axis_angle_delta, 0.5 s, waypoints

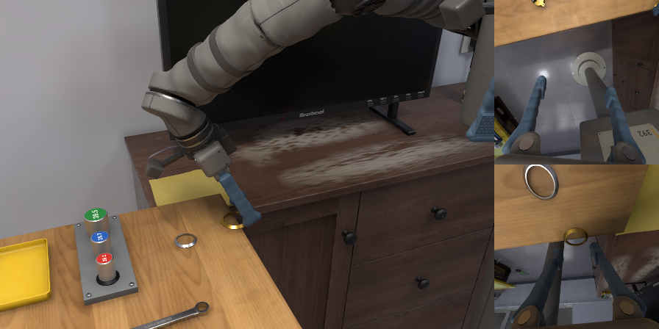R 434 -297 33, -44 8 -89, -9 -100 -4, 60. L 321 106 308, 0 0 -100, -43 -90 0, 124. Camera 747 386 561, -37 -78 -51, -90 43 0

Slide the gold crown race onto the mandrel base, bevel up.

right position: -0.2 -0.1 -0.1; rotation: -0.60 0.78 0.18 3.6
